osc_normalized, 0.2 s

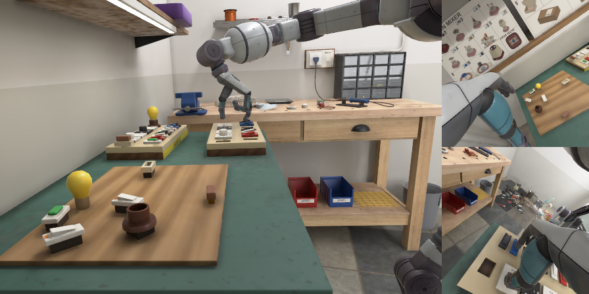R 622 -450 81, 14 0 -99, -99 -4 -14, 45, tips 21 12 153, 21 101 154, 9 54 93. L 608 331 412, 0 0 -100, -100 0 0, 119, tips 22 14 152, 30 -130 154, 6 -130 154. Base. Camera 585 748 261, 8 -97 -24, -100 -7 -4

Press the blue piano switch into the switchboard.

[0.000, 0.000, 0.000, 0.000, 0.000, 0.000, 0.20, 0.000, 0.000, 0.000, 0.000, 0.000, 0.000, 0.000, 0.000, 0.000, 0.000, 0.000, 0.000, 0.000, 0.000, 0.000, -1.00, 0.000, 0.000, 0.000, 0.000, 0.000, 0.000, 0.000, 0.000, 0.000, 0.000, 0.000, 0.000]
